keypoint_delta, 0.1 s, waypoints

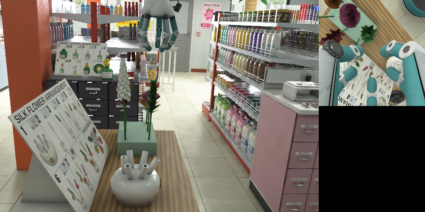R -6 76 969, -1 100 8, -10 8 -99, 51, tips 0 -34 147, 32 -10 146, 20 27 147, -20 27 146, -32 -10 146. Base. Camera 467, 1 28 96, 100 -4 0

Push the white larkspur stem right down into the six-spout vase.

R499501500500499505499500496t500500500i500500500m501500500r499501500l500500500 B570511501
